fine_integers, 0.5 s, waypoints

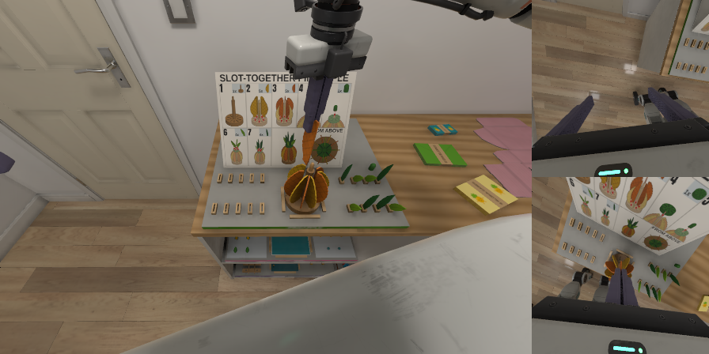R 445 -227 270, 0 0 -100, 1 -100 0, 2. L 435 357 330, 0 0 -100, 0 -100 0, 128. Base. Head -18 52. Camera 141 -23 532, 58 -19 -79, -31 -95 0
44451,-22671,26987,-31401,-156,13,186,43463,35679,33001,31410,10,7,12800,0,0,0,-3130,9111

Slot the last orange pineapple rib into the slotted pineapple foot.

44451,-22671,16987,-31392,-188,-18,0,43559,35729,32990,31417,7,5,12800,0,-2,-6,-3082,9100
